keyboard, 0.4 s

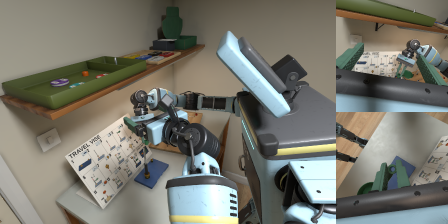R -124 528 696, 15 82 -56, -96 0 -26, 17. L -74 256 461, -63 7 77, 78 -1 63, 110. Base. Camera 782, -2 48 88, 100 4 0

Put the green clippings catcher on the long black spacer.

R> a12 f4 s12 x17
